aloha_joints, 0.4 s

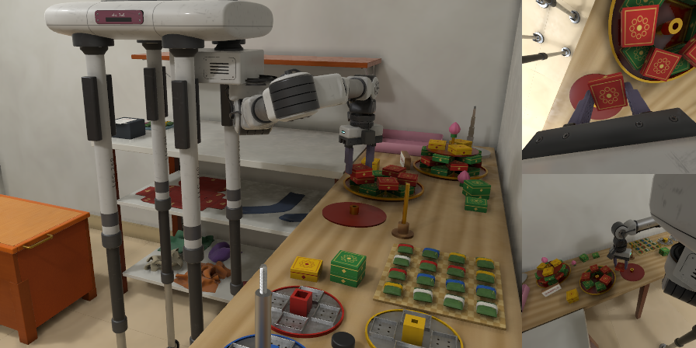R joints 63 105 -78 141 -72 86 -51, 534 51 105, 1 -1 -100, 77 63 0, 54. Torso joints 563. Base. Camera 654 -1218 479, -29 91 -30, 95 31 1
[1.100, 1.832, -1.365, 2.453, -1.255, 1.503, -0.887, 0.49, 0.563, 0.000, 0.000, 0.000]

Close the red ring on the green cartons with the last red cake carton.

[0.742, 1.887, -1.417, 2.336, -1.247, 1.461, -0.746, 0.47, 0.563, 0.000, 0.000, 0.000]
